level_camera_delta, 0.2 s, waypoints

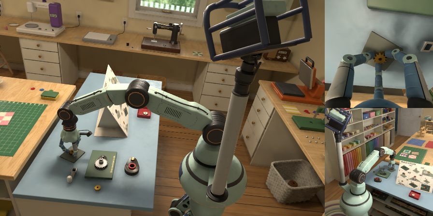R -349 931 931, 1 100 0, -39 0 -92, 28, tips 0 -20 146, 22 12 146, -19 10 145. Base. Camera 958, 7 55 83, 99 -12 0

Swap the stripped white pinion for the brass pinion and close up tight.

R508455498500499500485t500510495i486492493m513495494 B499500500
